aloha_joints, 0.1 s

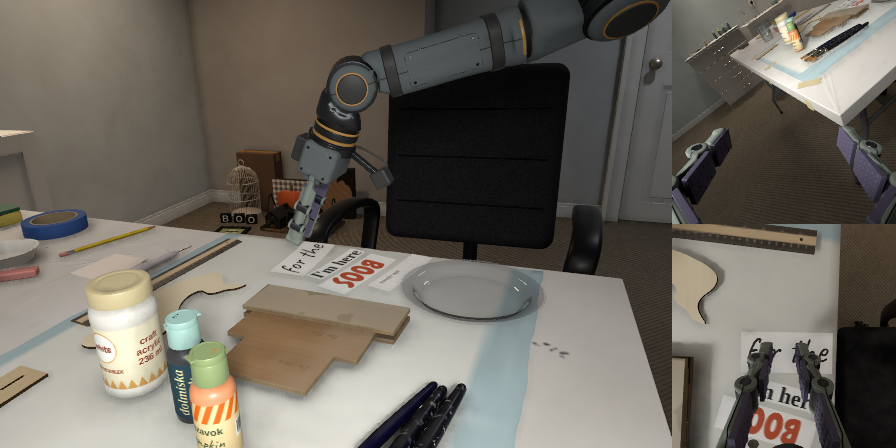R joints 8 52 55 46 -54 20, 452 -677 52, 28 -27 -92, -70 -72 0, 25. L joints 14 12 61 88 -70 54, 559 112 86, 37 -88 -30, -88 -22 -43, 106. Torso joints 756. Camera 665 -4 300, -35 -88 -33, -92 38 -4
[0.246, 0.205, 1.070, 1.540, -1.223, 0.943, 1.00, 0.135, 0.905, 0.959, 0.800, -0.944, 0.346, 0.23, 0.756]

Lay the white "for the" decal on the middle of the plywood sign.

[0.245, 0.205, 1.069, 1.542, -1.224, 0.941, 1.00, 0.257, 0.828, 0.765, 0.750, -0.870, 0.226, 0.23, 0.756]
